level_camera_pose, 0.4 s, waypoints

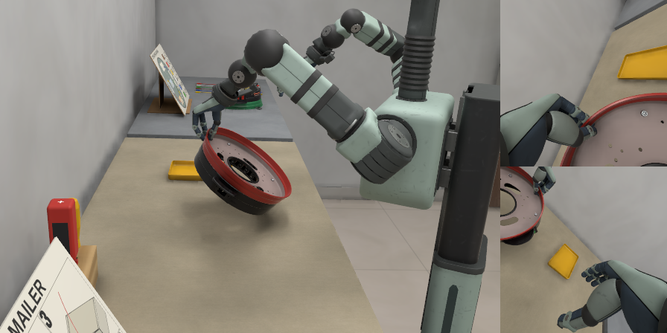R 151 334 1641, 0 100 0, -99 0 16, 70, tips 12 -2 104, 17 81 106, 3 81 105, -11 81 102. L -94 402 1378, -1 100 1, 93 1 -38, 0, tips 13 -30 104, 18 -41 105, 2 -42 104, -10 -38 101. Base. Camera 611, 2 33 94, 100 -5 0
R538584660500600500401500516070t500500500i500500500m500500500r500500500 L477600594499600501593501462000t500500500i500500500m500500500r500500500 B500500500

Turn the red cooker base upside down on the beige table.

R538584660499600500401499515070i500501500 L470609596514599495594485468000t504468481i498519490m502508495r501502499
